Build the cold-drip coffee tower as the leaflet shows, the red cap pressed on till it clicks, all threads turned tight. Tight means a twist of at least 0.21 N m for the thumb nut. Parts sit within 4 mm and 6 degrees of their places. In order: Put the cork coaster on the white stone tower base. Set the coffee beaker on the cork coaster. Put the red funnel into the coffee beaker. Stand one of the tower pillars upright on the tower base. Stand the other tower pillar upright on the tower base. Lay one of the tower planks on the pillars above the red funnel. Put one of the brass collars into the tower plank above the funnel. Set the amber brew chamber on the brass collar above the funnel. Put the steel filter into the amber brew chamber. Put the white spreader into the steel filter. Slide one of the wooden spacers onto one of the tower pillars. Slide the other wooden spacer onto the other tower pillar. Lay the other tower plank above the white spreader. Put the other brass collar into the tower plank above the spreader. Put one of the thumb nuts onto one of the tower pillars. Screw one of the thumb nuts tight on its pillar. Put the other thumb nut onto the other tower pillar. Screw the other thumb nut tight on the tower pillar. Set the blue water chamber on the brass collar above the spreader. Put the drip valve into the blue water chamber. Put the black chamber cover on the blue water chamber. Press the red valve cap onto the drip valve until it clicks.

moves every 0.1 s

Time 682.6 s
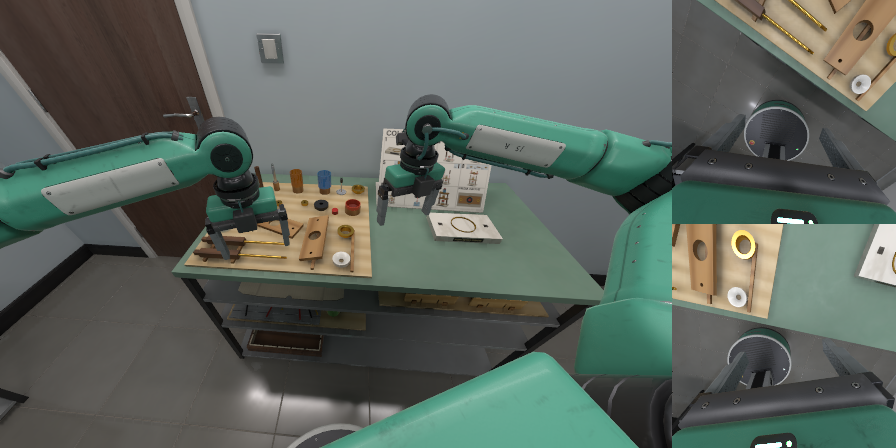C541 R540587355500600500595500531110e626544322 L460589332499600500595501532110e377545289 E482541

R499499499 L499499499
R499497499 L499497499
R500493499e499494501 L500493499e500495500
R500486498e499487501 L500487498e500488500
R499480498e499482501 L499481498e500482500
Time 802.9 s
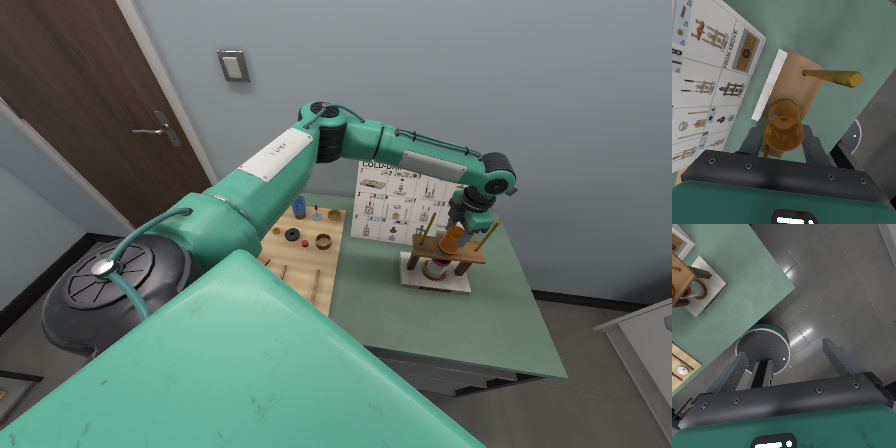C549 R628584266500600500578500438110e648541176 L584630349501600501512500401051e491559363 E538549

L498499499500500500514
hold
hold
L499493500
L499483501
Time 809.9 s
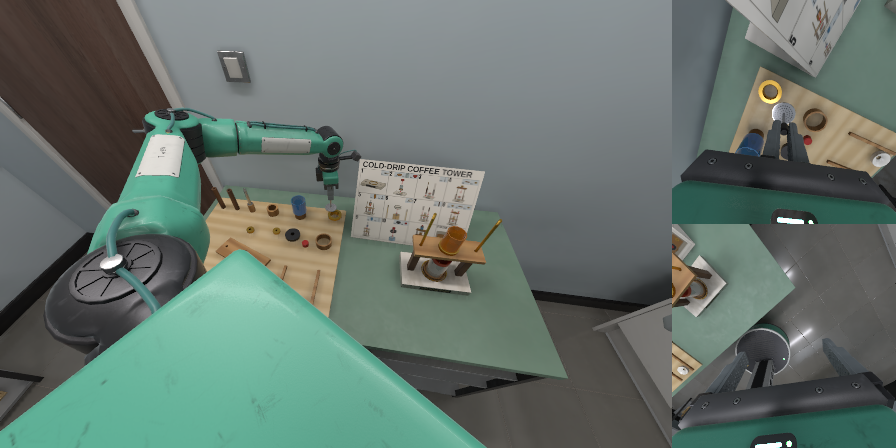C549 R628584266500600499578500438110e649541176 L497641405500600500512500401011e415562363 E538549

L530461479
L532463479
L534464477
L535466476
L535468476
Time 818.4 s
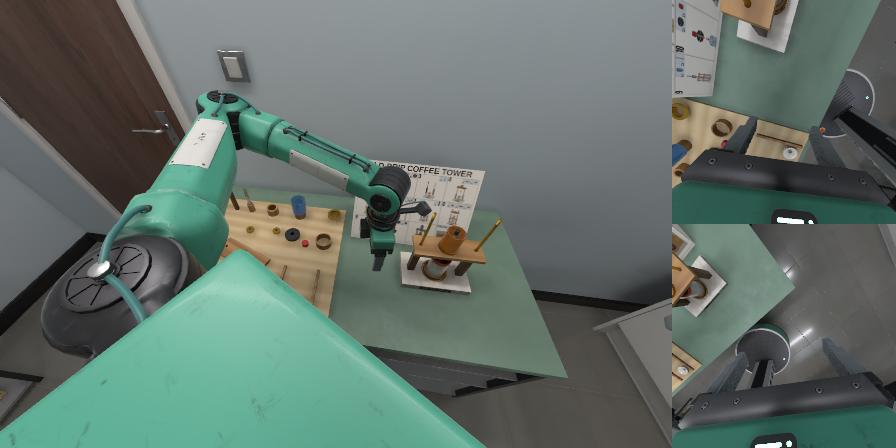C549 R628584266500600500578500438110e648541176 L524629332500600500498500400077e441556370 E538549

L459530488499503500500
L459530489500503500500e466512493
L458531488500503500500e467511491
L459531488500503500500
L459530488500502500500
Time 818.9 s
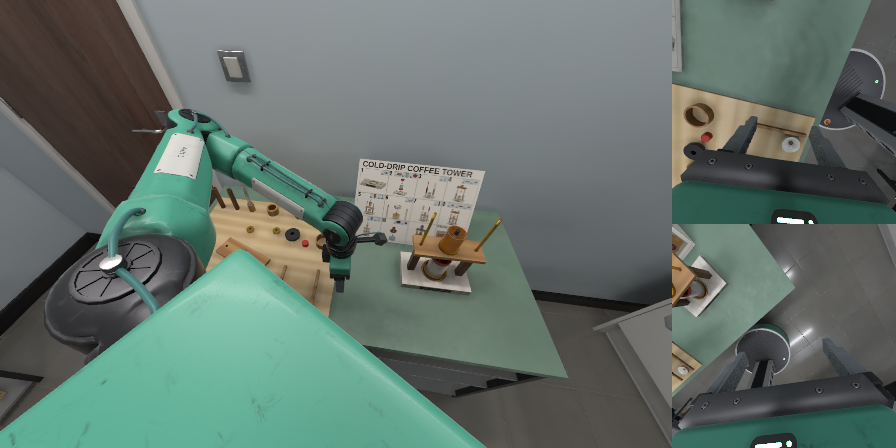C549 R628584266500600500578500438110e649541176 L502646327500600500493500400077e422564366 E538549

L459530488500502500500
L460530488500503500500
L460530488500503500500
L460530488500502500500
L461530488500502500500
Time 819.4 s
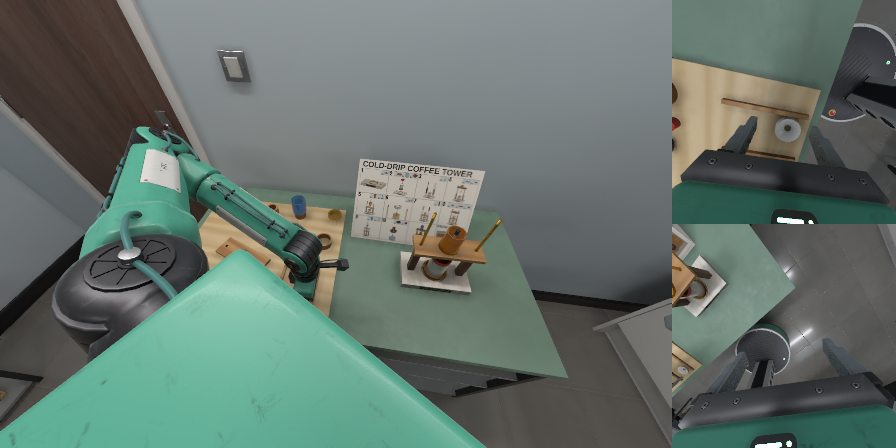C549 R628584266500600500578500438110e649541176 L480663321500600500488500401077e403569357 E538549

L467525490500502500500
L475518493e486500490
L485510496500501500500e494497496
Le499499499
hold
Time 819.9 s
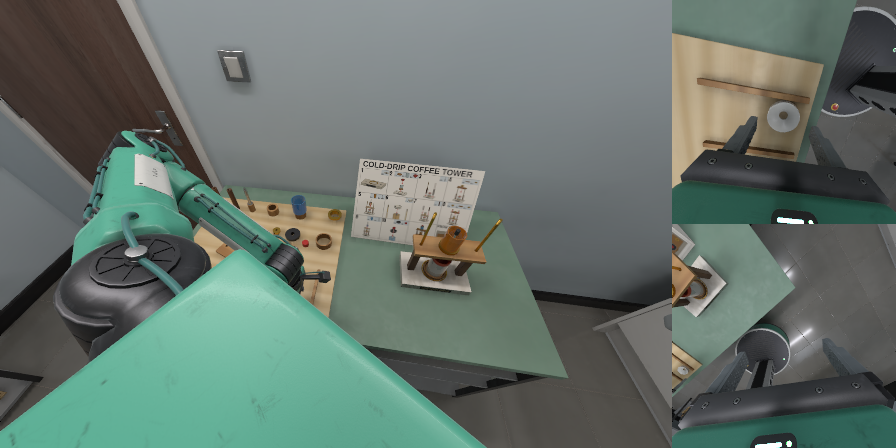C549 R629584266500600499578500438110e649541176 L471670319500600500486500401077e396569352 E538549

hold
hold
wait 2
L501500499
hold
hold
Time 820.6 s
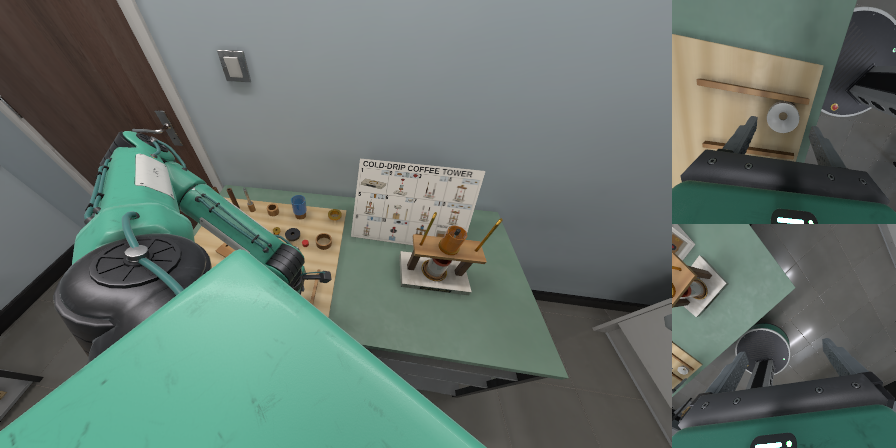C549 R628584266500600500578500438110e649541176 L471670318500600500486500401077e396570352 E538549

hold
L500508500
L500517500
L499520500500500501500
L499518500
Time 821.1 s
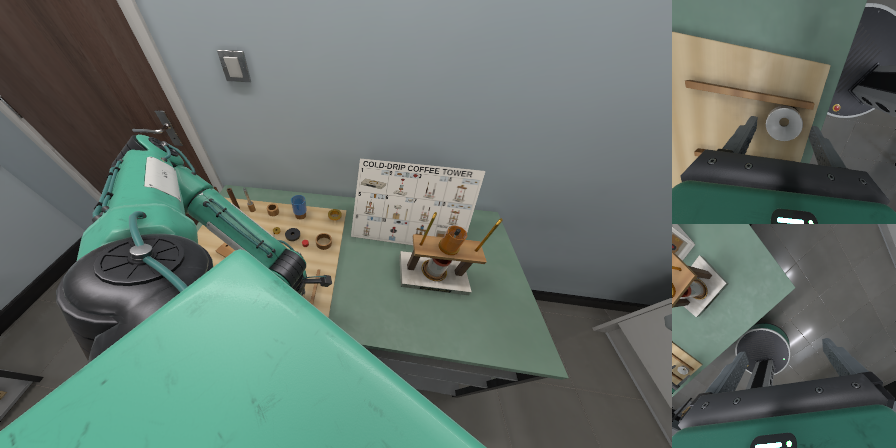C549 R629584266500600500578500438110e649541176 L472677319500600500486500401077e399572354 E538549

L500510499
L499503499
hold
hold
L500499499500500500472
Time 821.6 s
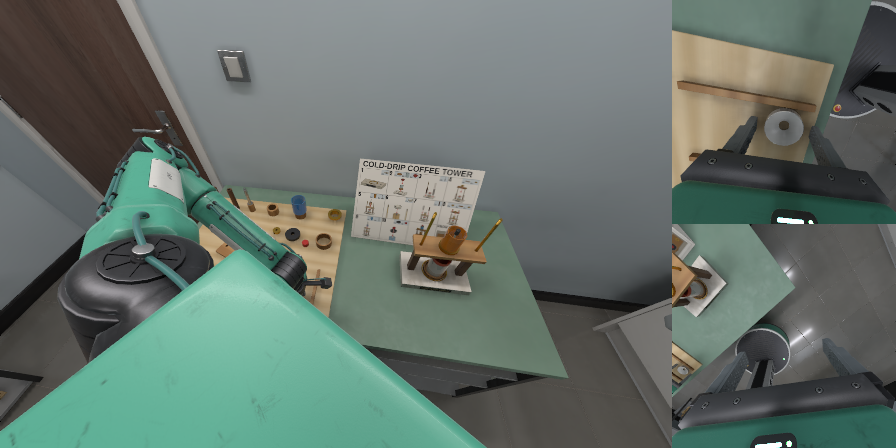C549 R628584266500600500578500438110e649541176 L471678319500600500486500401077e401574354 E538549

hold
hold
hold
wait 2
L499490500
L500481500
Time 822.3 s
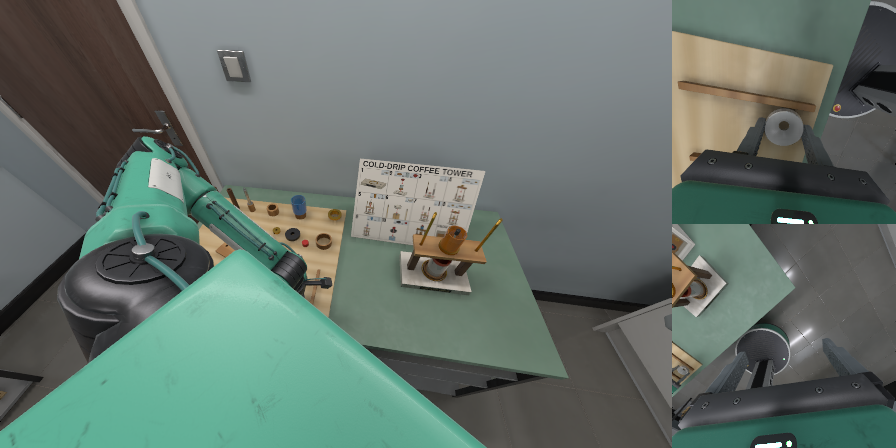C549 R628584266500600500578500438110e649541176 L471677319499600500486500401054e400573354 E538549

L503473500
L508469501
L517466504
L526466506e517490513
L534466508
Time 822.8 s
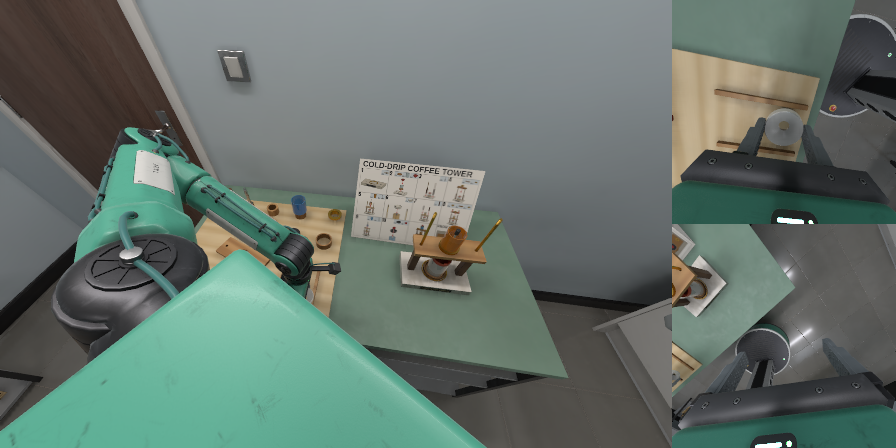C549 R629584266500600500578500438110e649541176 L479660321500600500486500401054e401568355 E538549

L538468510
L540469510
L541469511
L541469511501501500500
L540468511
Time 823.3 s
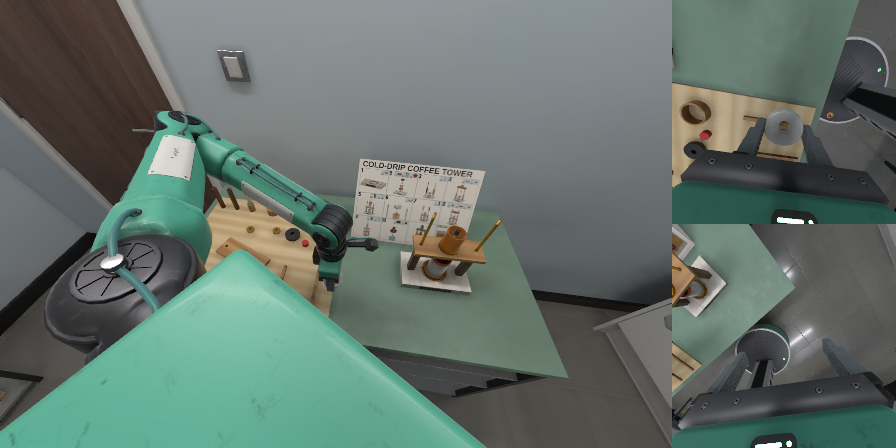C549 R628584266500600499578500438110e649541176 L500643326499600500486500401054e419563365 E538549

L541468511
L541469511e537483511
L540469511
L540468511
L541468511
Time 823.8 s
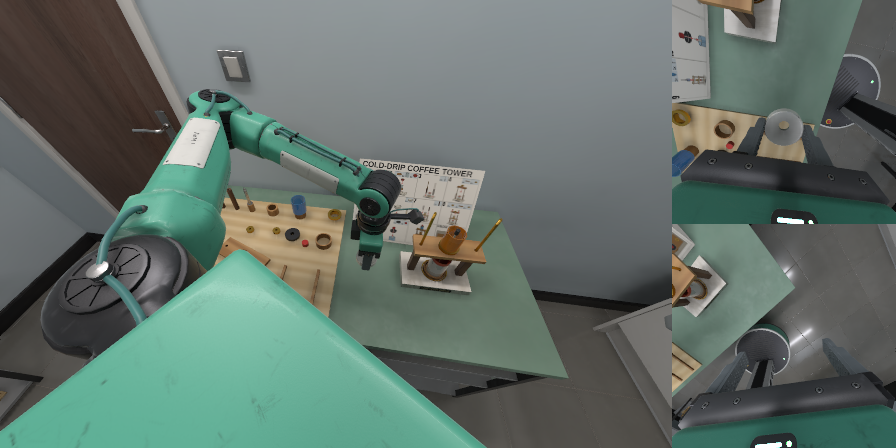C549 R628584266500600500578500438110e649541176 L523626332499600500485500401054e439555370 E538549

L540469511
L541468511
L541468511e535482500
L540468511
L540468511
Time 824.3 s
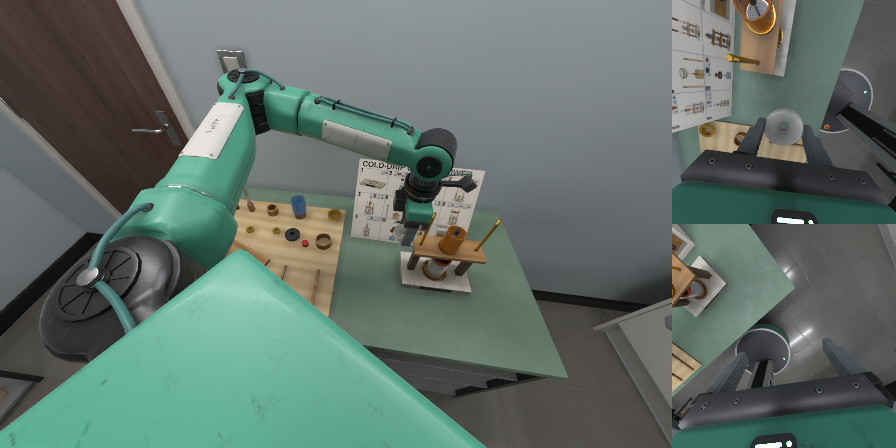C549 R628584266500600500578500438110e648541176 L545609338499600500485500401054e457546371 E538549

L539471511
L538475511
L540485512
L542496512e538498492
L537507511
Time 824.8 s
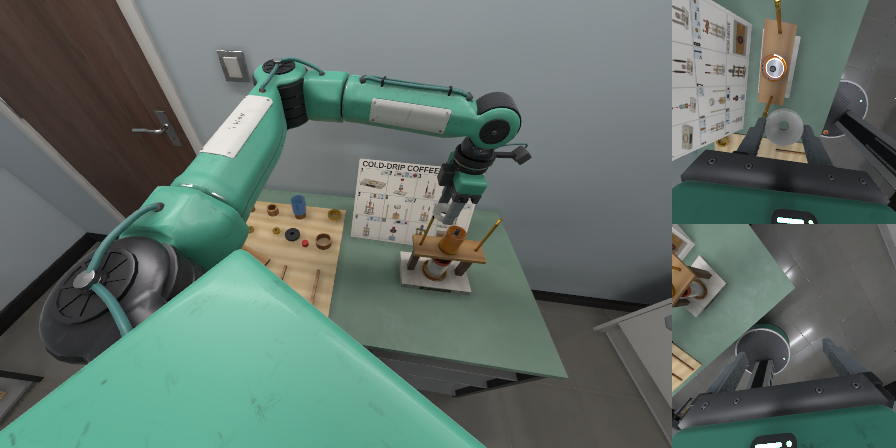C549 R628584266500600500578500438110e648541176 L567599344499600499485499401054e476542367 E538549

L532515509
L528526508
L526532508
L520529507
L513521504
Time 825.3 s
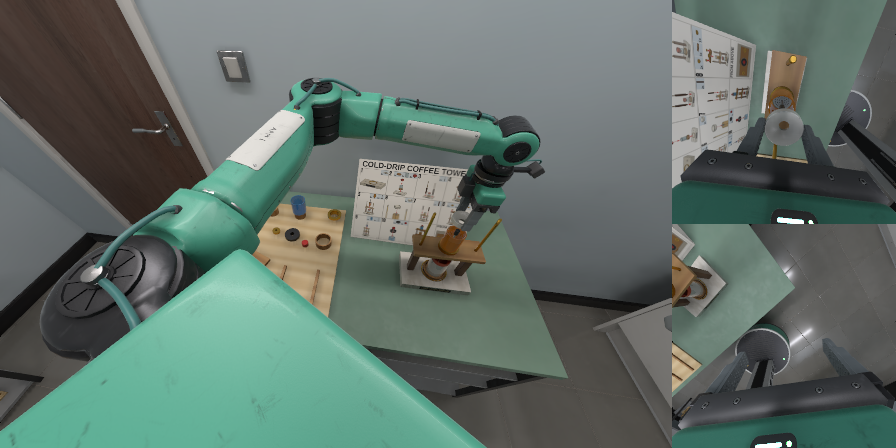C549 R628584266500600500578500438110e648541176 L583612348499600499485499401054e490550364 E538549

L505510502
L500503500
hold
hold
hold
hold
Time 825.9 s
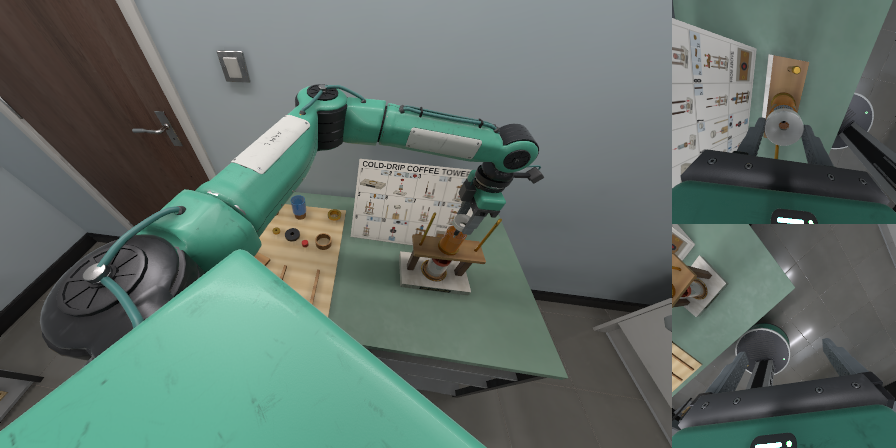C549 R628584266500600500578500438110e648541176 L585615349499600500485500401054e492551363 E538549

L498499500
hold
hold
L498499500
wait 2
L498500500
L498502500
L498504500e502499499
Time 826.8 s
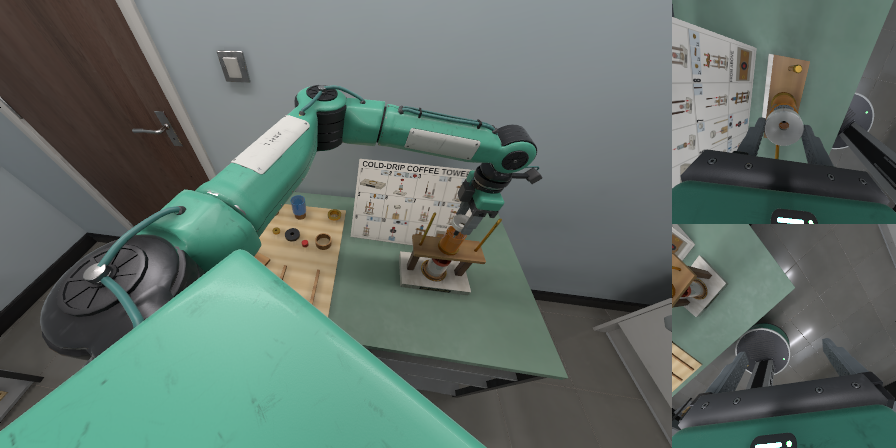C549 R628584266500600500578500438110e648541176 L584616349499600500485500401054e491552363 E538549

L498505500e503501499
L498505499
L498505499
L498505500
L499505500500499499500
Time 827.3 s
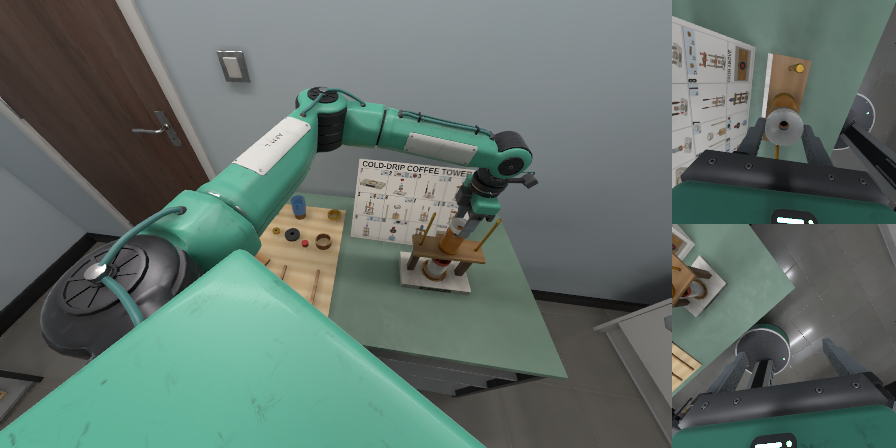C549 R628584266500600500578500438110e648541176 L584619349499600500486500401054e491552363 E538549

L499505500
L498505500
L498505500
L499504500
L499504500
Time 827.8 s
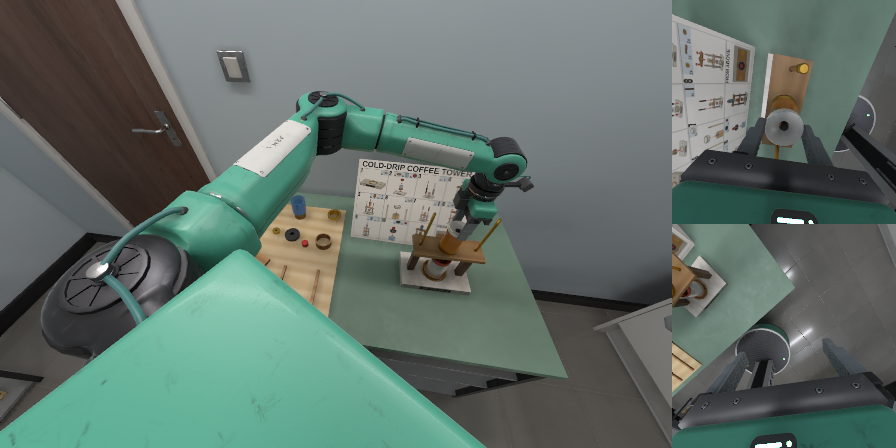C549 R628584266500600500578500438110e648541176 L584622349500600500486500401054e491554363 E538549

L498505499
L498505499
L499504500
L499502500
hold
hold
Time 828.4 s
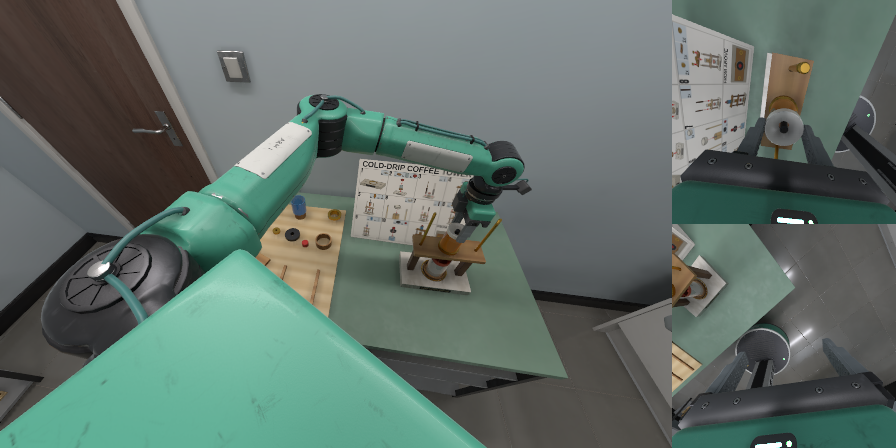C549 R628584266500600500578500438110e648541176 L584624349500600500486500401054e492556364 E538549

L499499500500500500500
hold
hold
hold
L498499500500500500514
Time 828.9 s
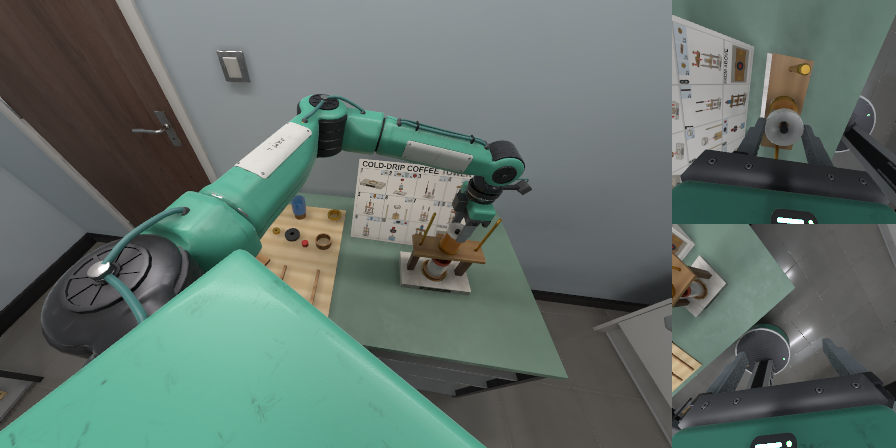C549 R628584266500600500578500438110e648541176 L584624349500600500486500401054e492556363 E538549

hold
hold
hold
hold
L498492499501500500500
L498482500501500500494
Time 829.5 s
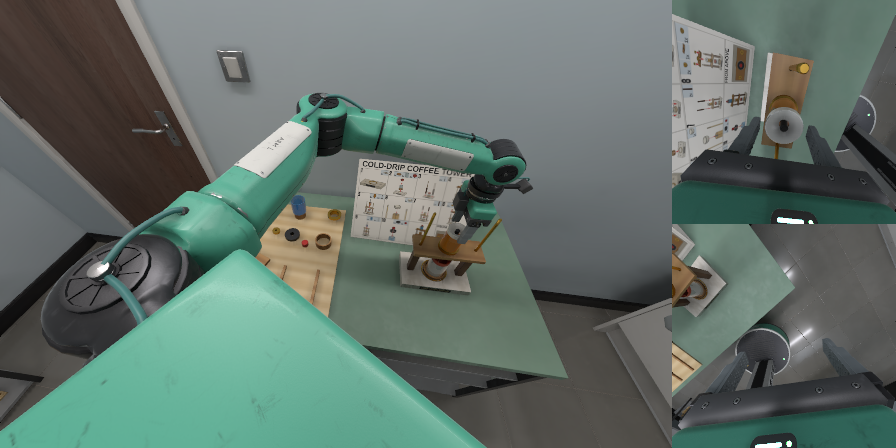C549 R628584266500600500578500438110e648541176 L584622349500600500486500401068e491555363 E538549

L495473501
L489467503500500500495
L477466508
L467466513500500499494e470481509
L459474516
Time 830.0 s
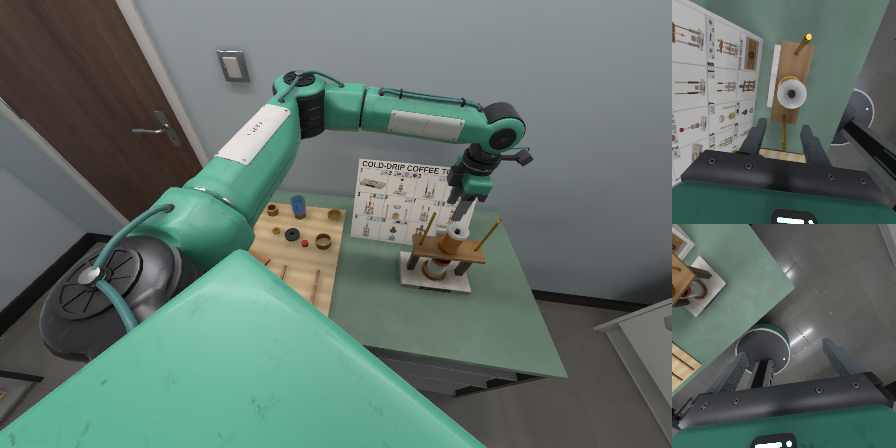C549 R628584266499600500578500438110e648541176 L574605353501600501486501401051e482547366 E538549

L454481518500500500494
L451493519
L450502519e453503507
L450509519e451506505
L449512520e451507502
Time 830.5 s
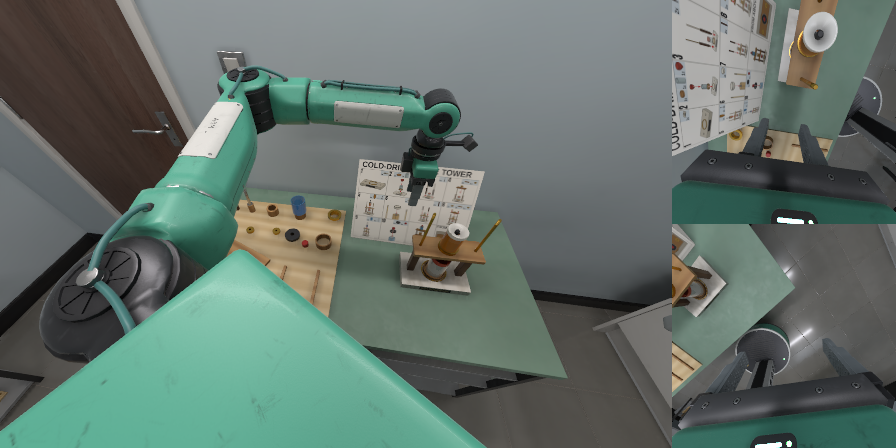C549 R628585266500600500578500438110e648541175 L548605364500600501486501401045e456547371 E538549

L449513519e452507499
L450512520e454509497
L450512520e454507494
L450513519
L450512519
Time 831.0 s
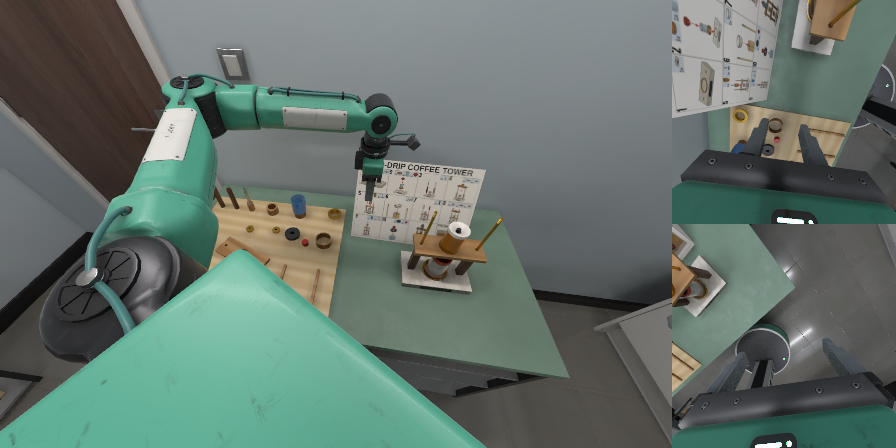C549 R628583266500600500578500438110e649540176 L522610375500600500486501401045e430549368 E538549

L450511519
L450513520500500500500
L451512519e463506485
L451513519e463504483
L452512519e466502482
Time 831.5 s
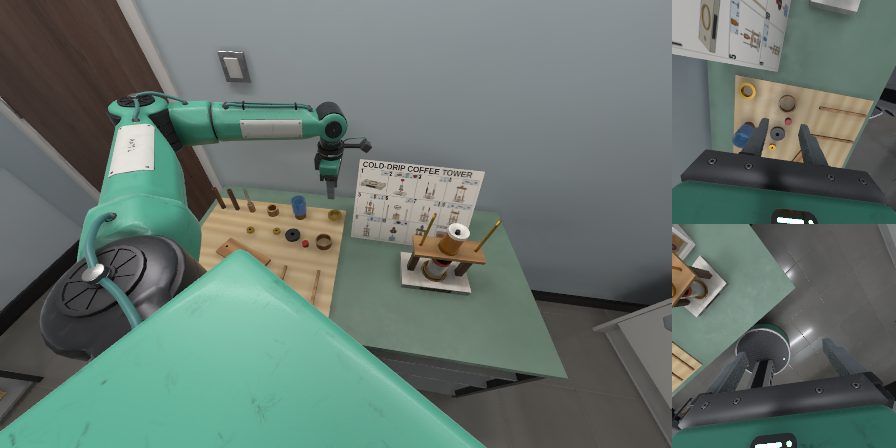C549 R628584266500600500578500438110e649541176 L495619386500600500486500401045e407554360 E538549

L450513519
L451511520
L451512520
L452512519
L452512519
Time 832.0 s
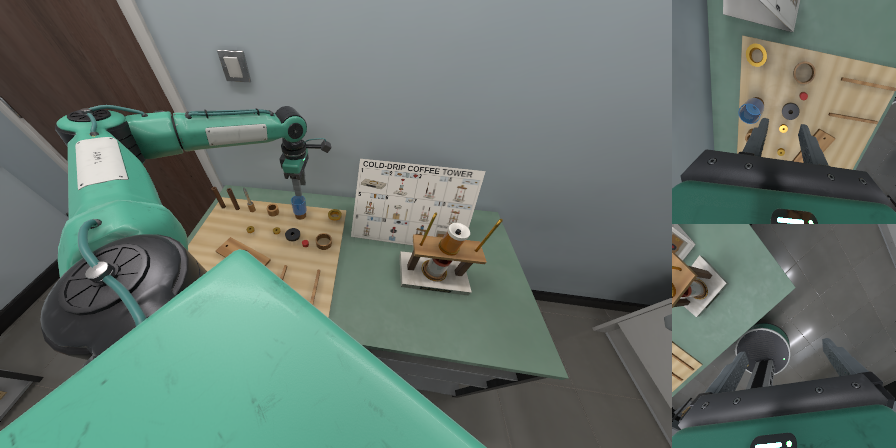C549 R628584266500600500578500438110e649541176 L469626397500600500486500401045e391556349 E538549

L451512520
L451512520
L451512519
L451512519
L450512519
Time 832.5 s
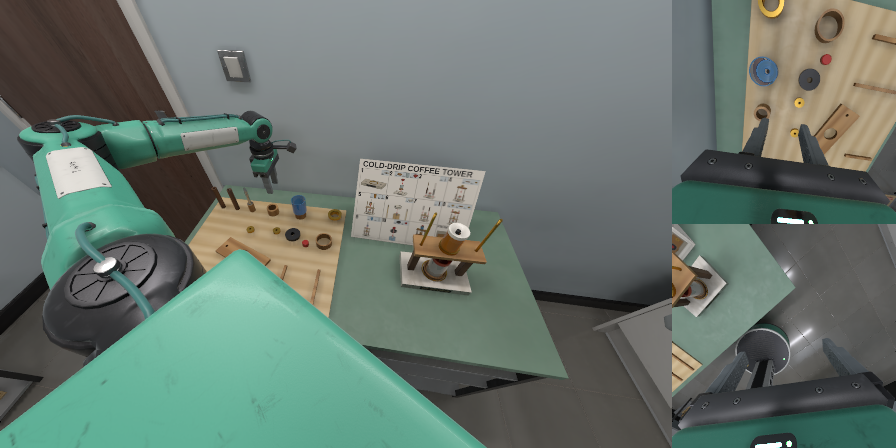C549 R628584266500600500578500438110e649541176 L442633408500600499486499401045e381557340 E538549

L451512520
L451512520
L451512520
L450512519
L450512519
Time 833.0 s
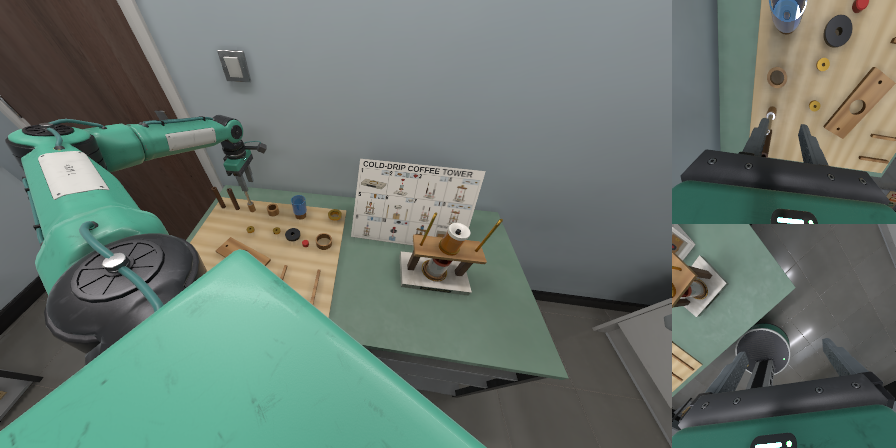C549 R629584266500600500578500438110e649541176 L415640420500600499486499401045e379558337 E538549

L451512519
L453512519
L454511518501500501500
L463509515
L476506510e508501509
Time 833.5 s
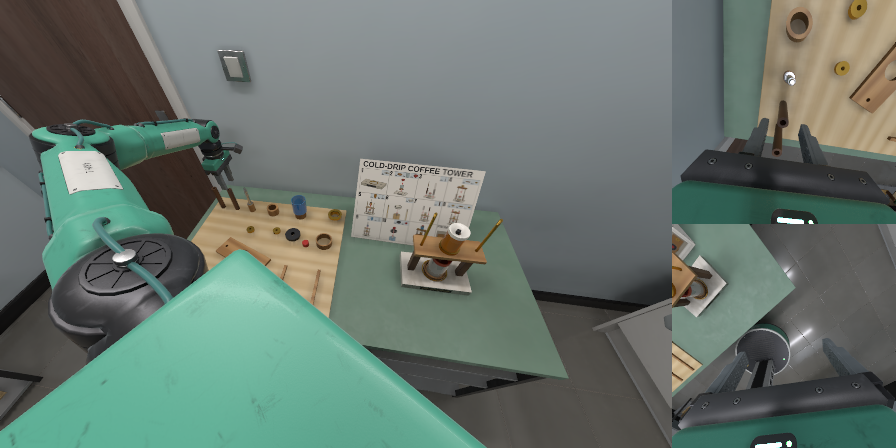C549 R629584266500600500578500438110e649541176 L393647429500600499486499401045e382560341 E538549

L488502504e505499506
L496498500501500500500
L499498499
hold
L501500499
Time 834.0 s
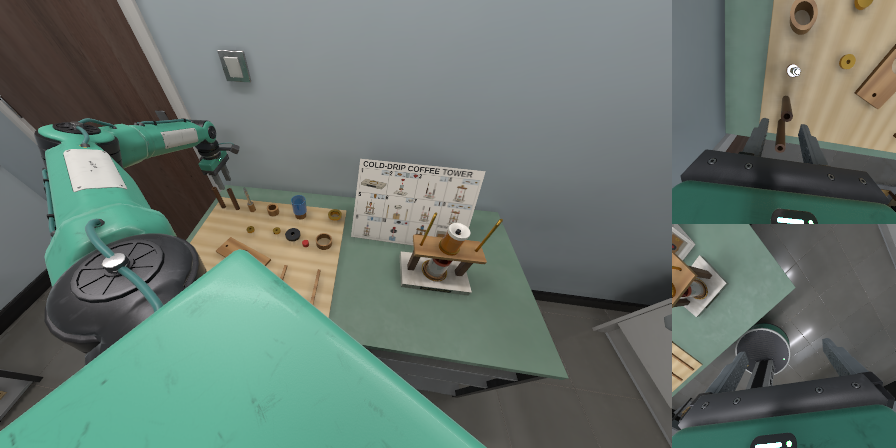C549 R629584266500600500578500438110e649541176 L391647430500600500486500401045e383559342 E538549

L503504497
L505510495
L504516495
L503520496
L501519498
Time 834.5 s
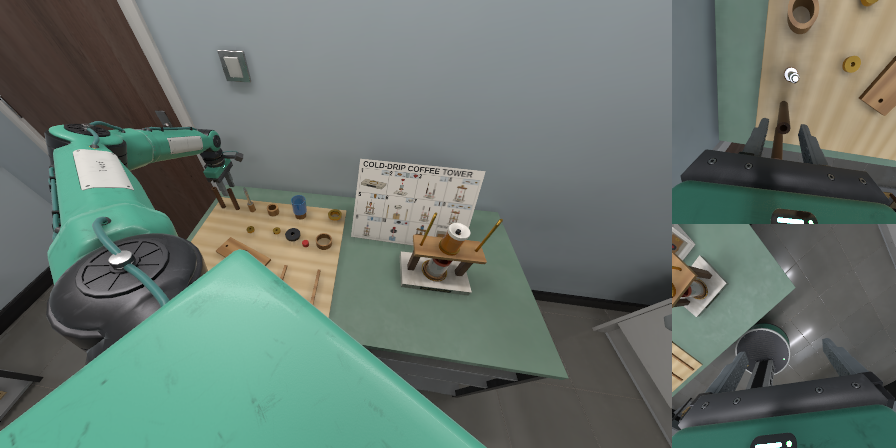C549 R629584266500600500578500438110e649541176 L392656429500600500486500401045e384561343 E538549

L501515499
L500507499
hold
hold
hold
hold
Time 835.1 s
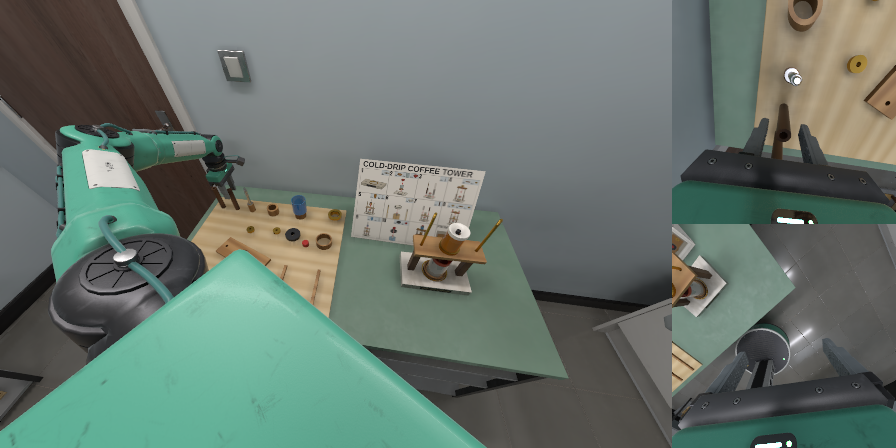C549 R629584266500600500578500438110e649541176 L392659429500600500486500401045e386562344 E538549

L501499499
L502498498
hold
hold
hold
L500498499500500500469
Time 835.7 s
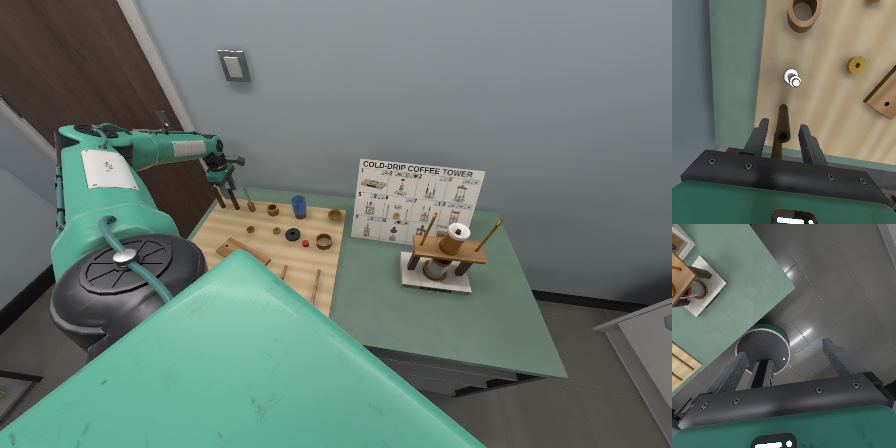C549 R629584266500600499578500438110e649541176 L393659429500600500486500401045e386562344 E538549

hold
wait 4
L501499499500500500494
hold
hold
L500499498
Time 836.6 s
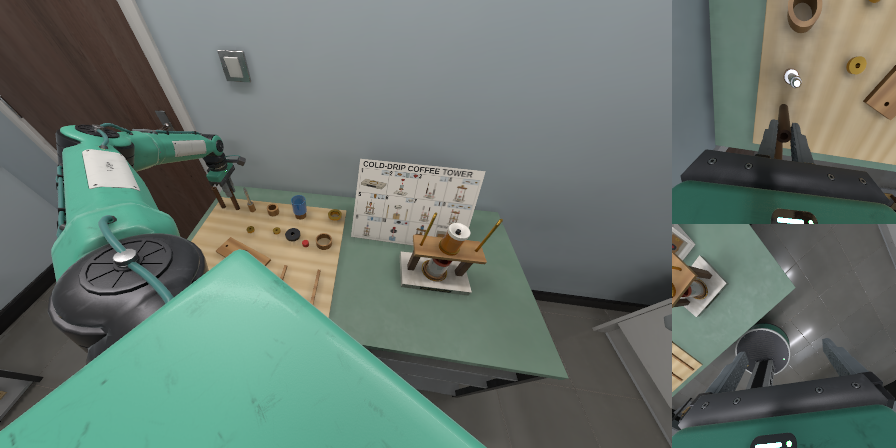C549 R629584266500600500578500438110e649541176 L393659429500600500486500401019e386562345 E538549

hold
hold
hold
L500489499
L501479498
L502471498
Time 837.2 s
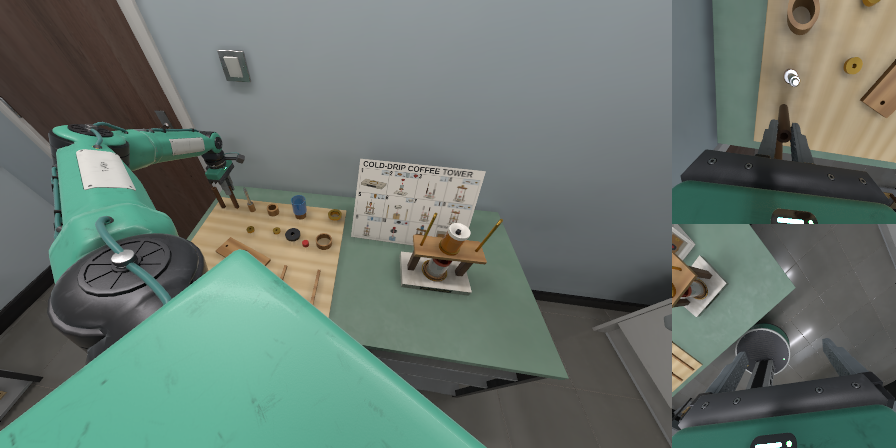C549 R629584266500600499578500438110e649541176 L393655428500600500486500401019e384561343 E538549

L503467497
L508461496
L514456494
L520454491
L526454489
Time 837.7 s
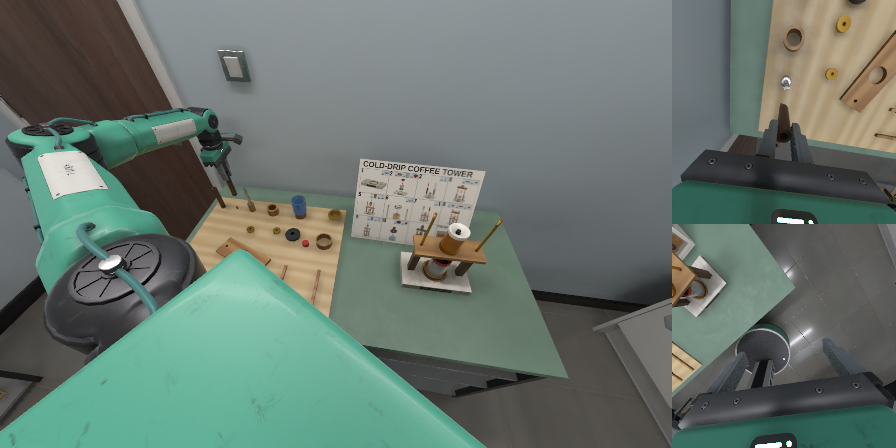C549 R629584266500600499578500438110e649541176 L399634426500600500486500401019e378557336 E538549

L533459486
L540465484
L544476482
L548483480
L550486479
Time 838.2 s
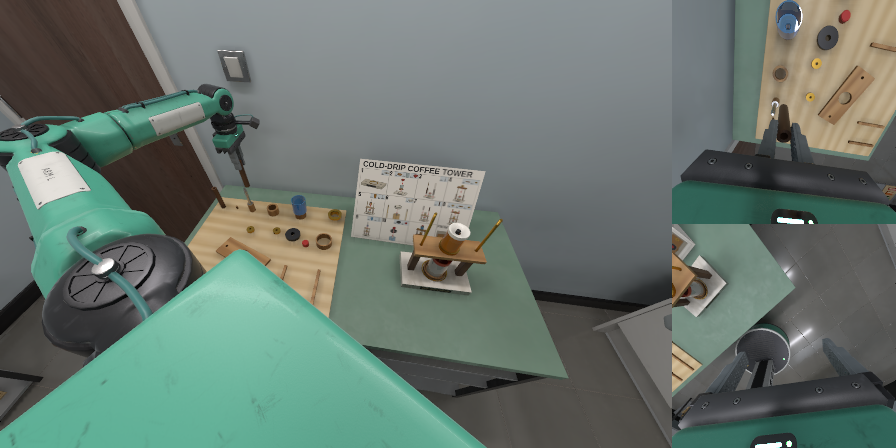C549 R629584266500600499578500438110e649541176 L420618418500600500486500401019e376556334 E538549

L550486479
L549486480
L550486480
L550487480
Re500501501 L550487479e516495517
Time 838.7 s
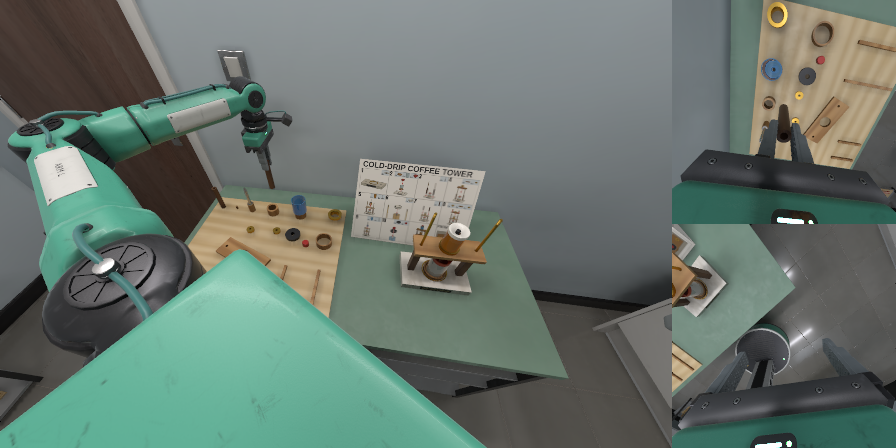C549 R629584266500600499578500438110e649541176 L447611408500600500486500401019e381556340 E538549

L550486479
L549485480
L548487480
L548487480
L550487480e530492522
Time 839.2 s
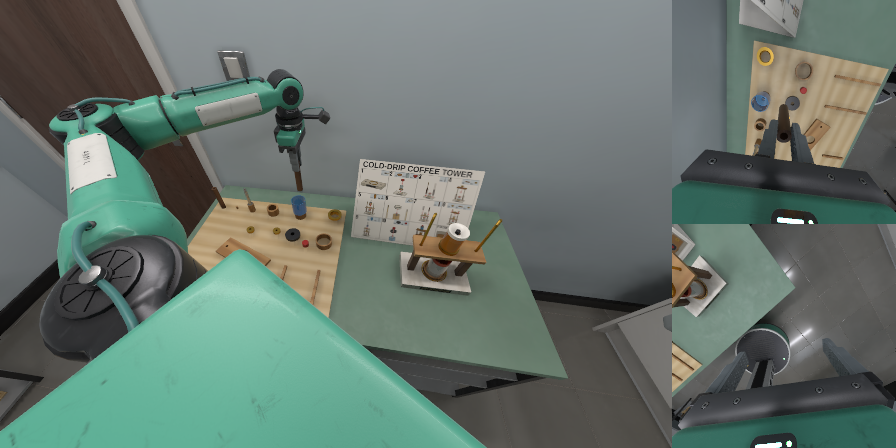C549 R628584266500600500578500438110e649541176 L473605398500600501486501401019e392554350 E538549

L549487480e532490522
L549485480
L549486479
L549487480
L549487480
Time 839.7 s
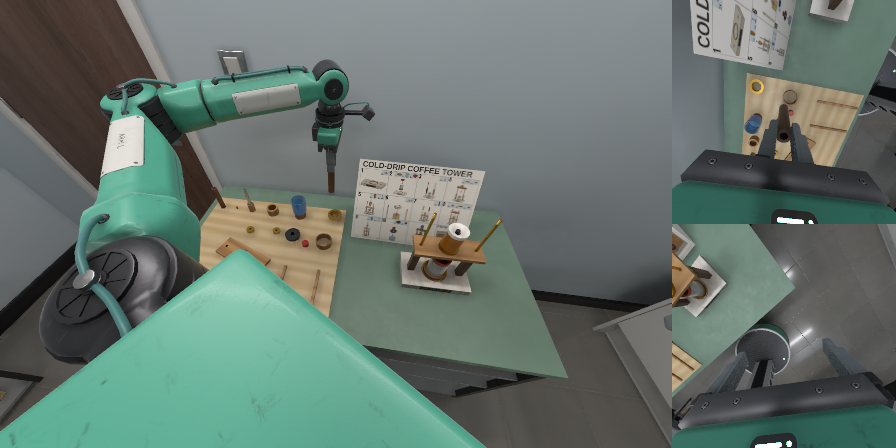C549 R628584266500600499578500438110e649541176 L500598387500600501486501401019e410549361 E538549

L549487481e543489517
L549486480e545487515
L549486480e547488513
L548486480
L548487481
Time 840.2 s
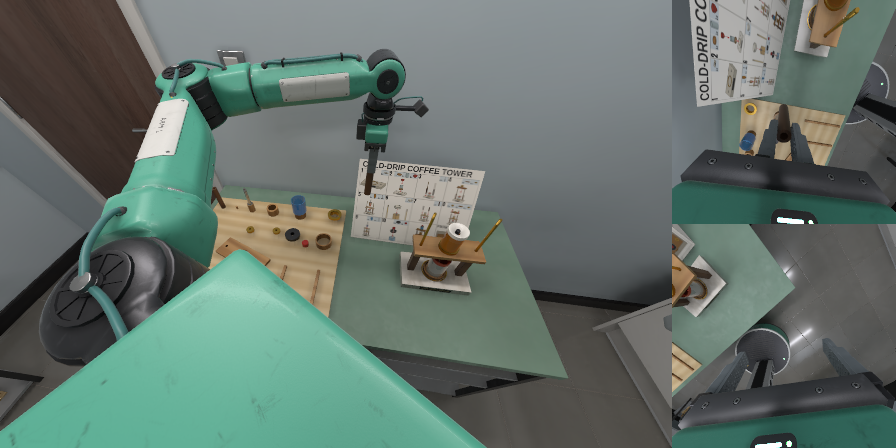C549 R628584266500600499578500438110e649541176 L527591377500600501486501401019e433544368 E538549

L548487481
L548487481e551490503
L548486481e551489500
L549486481e551490497
L549487480e553490494
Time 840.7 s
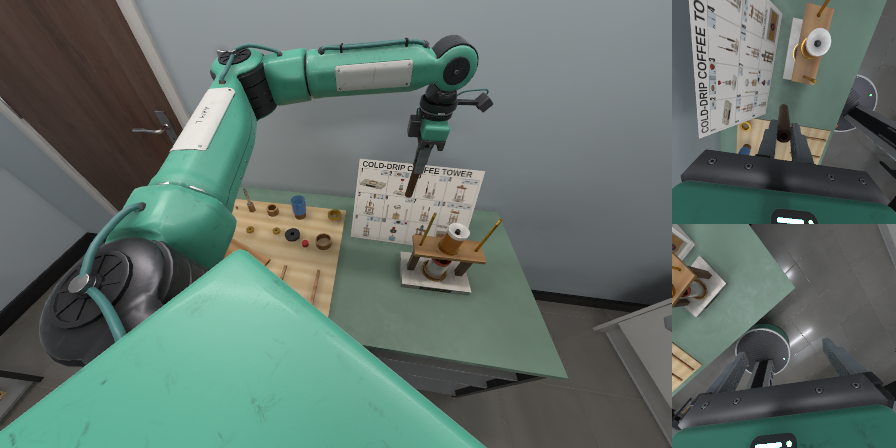C549 R628584266500600500578500438110e649541176 L554584367500600500486500401019e460538369 E538549

L549489480
L548491481
L549494481
L550497481e552497483
L549500481e552498480
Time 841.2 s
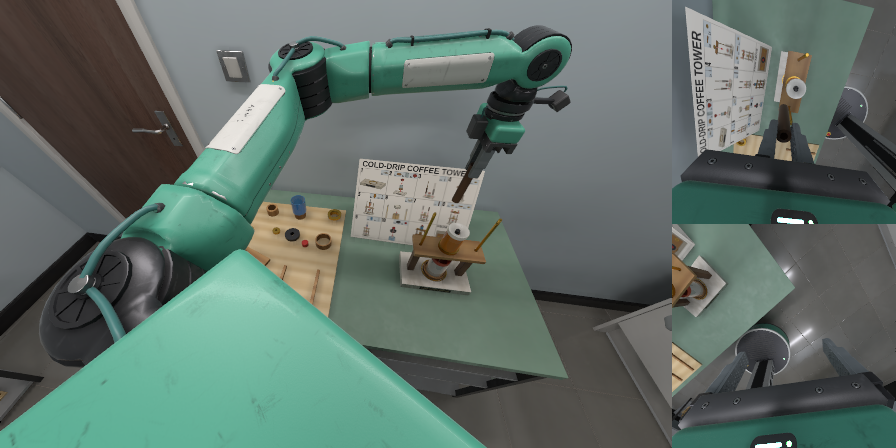C549 R628584266500600500578500438110e648541176 L581580356500600500486500401019e487535363 E538549

L550500480e553499476
L548502481
L545503482
L534504487
L522502492500500499500
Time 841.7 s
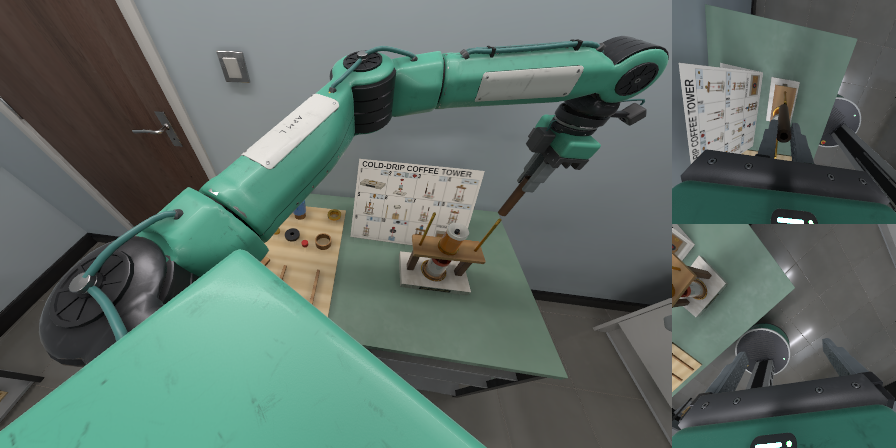C549 R628584266499600500578500438110e648541176 L605582346499600500486500401019e511536350 E538549

L510500496
hold
hold
hold
hold
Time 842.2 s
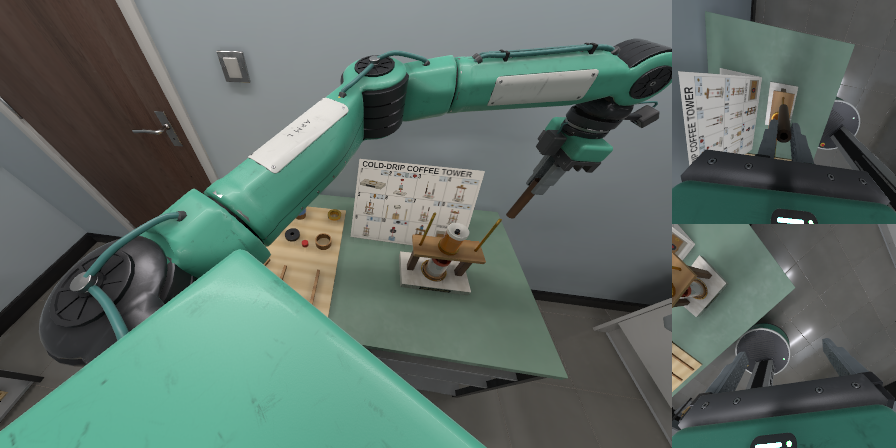C549 R628584266500600500578500438110e648541176 L608582345500600500486500401019e514537348 E538549

hold
L497500500
hold
L497500501
hold
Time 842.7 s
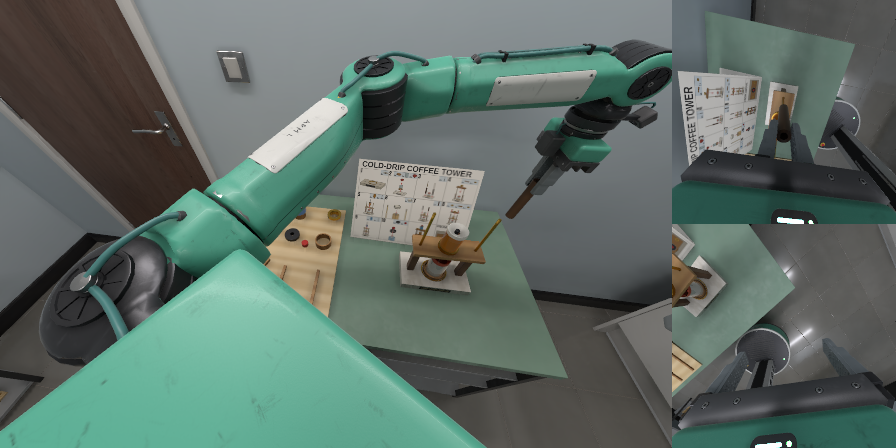C549 R628584266500600500578500438110e648541176 L608583346500600500486500401019e514537348 E538549

hold
hold
L497499499
L495500499
L493501500
L493502500
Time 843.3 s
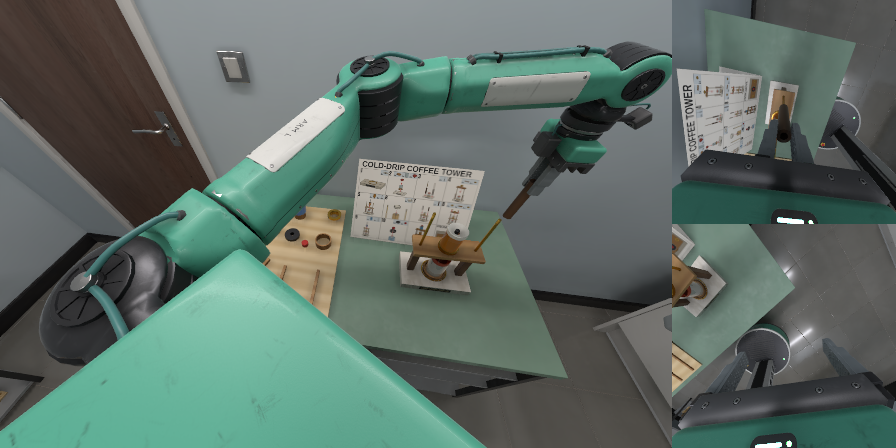C549 R628584266500600500578500438110e648541176 L606584346500600500486500401019e512537349 E538549

L493502499
L493501499
L493501500
L494502500e498500501
L495504500499500500500e498502501
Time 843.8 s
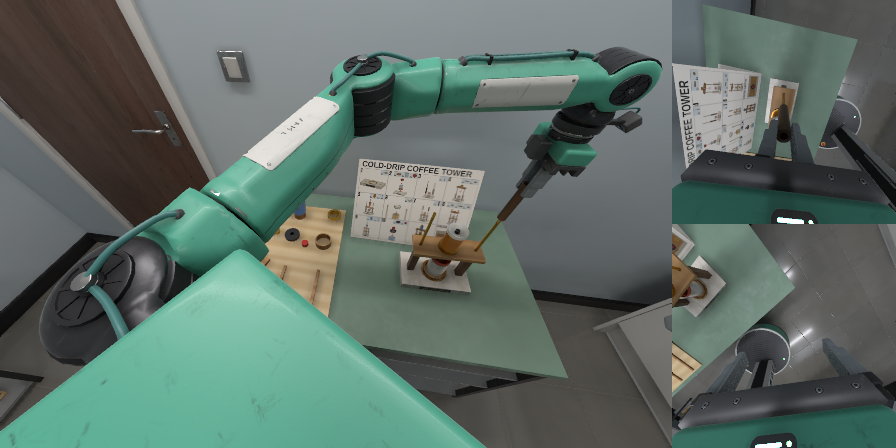C549 R628584266500600500578500438110e648541176 L604585346500600500486500401019e510537351 E538549

L497504500499500499500e500503501
L498505501499500499500
L498504501499500499500
L497504502498500499500
L496503502498500498500
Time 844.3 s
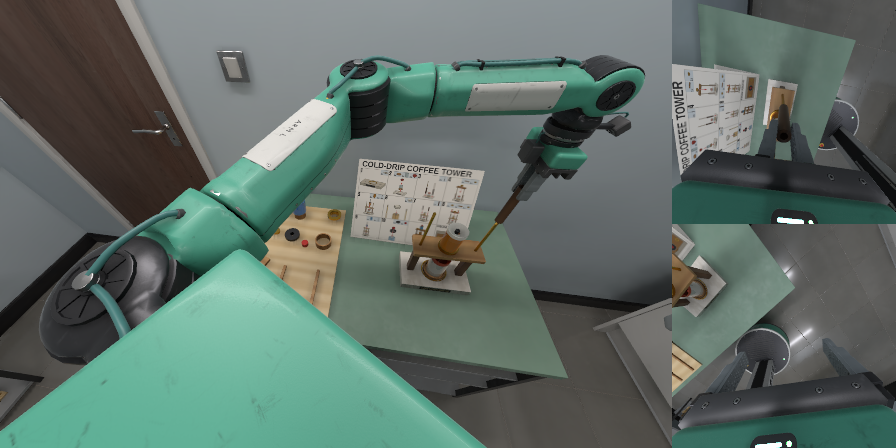C549 R628584266499600500578500438110e648541176 L603588346502600497486498401019e508539353 E538549

L496503502
L497504501499500499500
L498505500
L498505499
L498505499
